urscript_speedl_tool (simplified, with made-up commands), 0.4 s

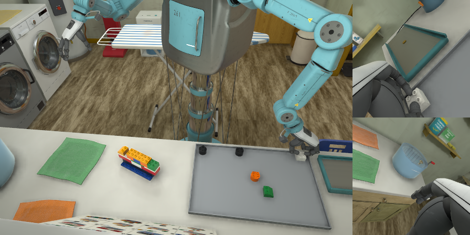R -458 512 994, 0 100 0, -73 0 -69, 96, tips 15 -12 123, 21 106 124, 4 106 125. L 447 772 601, 0 100 0, -98 0 21, 7, tips 18 -30 107, 18 -61 108, 7 -43 72. Base. Camera 794, -3 68 73, 100 5 0

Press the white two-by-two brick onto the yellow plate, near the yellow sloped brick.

right: speedl(in_tool([0.000, 0.000, 0.000, 0.00, 0.00, 0.00]), a=5)
right: rq_move(0)
right: set_thumb([0.000, 0.000, 0.000])
right: set_index([0.000, 0.000, 0.000])
right: set_middle([0.000, 0.000, 0.000])
left: speedl(in_tool([0.010, 0.047, -0.079, 0.00, 0.00, 0.13]), a=5)
left: rq_move(255)
left: set_thumb([0.000, 0.000, 0.000])
left: set_index([-0.001, 0.003, 0.001])
left: set_middle([-0.001, 0.000, -0.011])
set_base([0.000, 0.000, 0.000])
